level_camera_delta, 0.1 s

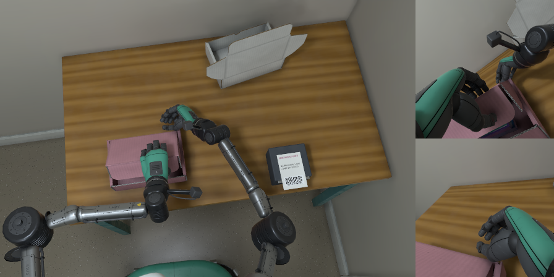R -146 1258 469, -76 64 -12, -14 2 99, 9, tips 15 35 124, 21 59 125, 4 60 125, -13 60 122, -28 62 110. L -135 1155 317, -3 94 34, 14 35 -93, 44, tips 15 -15 124, 21 -74 125, 4 -74 125, -12 -73 122, -27 -72 110. Base. Camera 2111, 0 95 31, 100 0 0

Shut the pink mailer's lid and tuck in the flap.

R500500500500500500501t500498500i500500500m500500500r500501500l500500500 L499506504505500501484t501494500i500503500m500501500r500501499l500500500
